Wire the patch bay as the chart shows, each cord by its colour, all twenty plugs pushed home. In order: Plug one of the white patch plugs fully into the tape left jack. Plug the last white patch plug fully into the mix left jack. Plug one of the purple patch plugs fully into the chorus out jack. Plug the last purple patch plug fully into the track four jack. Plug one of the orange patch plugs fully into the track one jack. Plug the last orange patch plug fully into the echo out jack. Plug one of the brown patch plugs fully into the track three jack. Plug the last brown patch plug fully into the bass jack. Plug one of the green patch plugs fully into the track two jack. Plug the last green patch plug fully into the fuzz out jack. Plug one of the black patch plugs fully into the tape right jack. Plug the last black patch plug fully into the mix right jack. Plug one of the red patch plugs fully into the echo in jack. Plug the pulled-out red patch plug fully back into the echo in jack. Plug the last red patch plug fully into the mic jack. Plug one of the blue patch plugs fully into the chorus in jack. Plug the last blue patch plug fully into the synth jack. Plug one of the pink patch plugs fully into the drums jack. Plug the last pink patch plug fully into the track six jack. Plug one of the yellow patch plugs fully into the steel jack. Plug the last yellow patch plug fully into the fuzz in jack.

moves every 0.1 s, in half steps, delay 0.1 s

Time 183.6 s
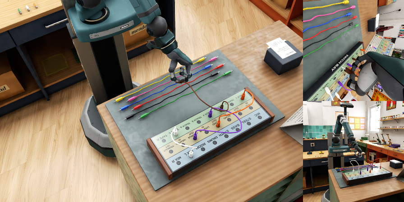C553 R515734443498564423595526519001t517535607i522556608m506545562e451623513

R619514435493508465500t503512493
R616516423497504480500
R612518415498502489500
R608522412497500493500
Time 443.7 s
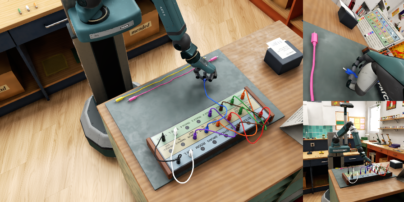C553 R539775479496599490594500465001t519533607i521555609m506544564e477644510

hold
hold
R500470500498498499500
R499436502494496498500
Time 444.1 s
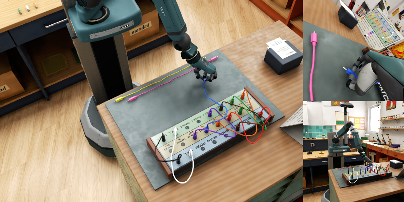C553 R539774479496599490594500465001t519533607i520555609m506545563e476642510

R496406502492492497500
R496392499490490497500
R486384488482486495500
R468386475473484493500
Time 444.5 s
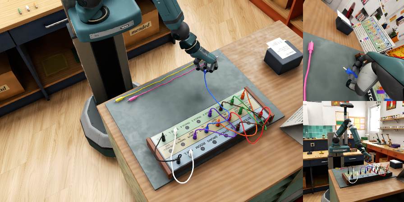C553 R539754478500599483596495472001t519533607i520555609m506545563e464629517

R445406454461482492500
R423434436451484493500
R412464420442486496500
R409484411437490499500
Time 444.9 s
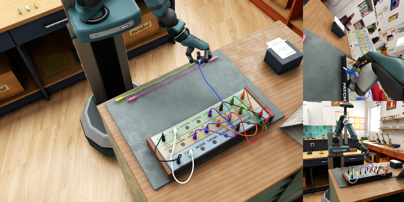C553 R524735465510586450598482489001t519533607i520555609m506545563e450620519

R426498396437494502500
R453506383442498506500
R498514378455500505500
R538518380469500505500
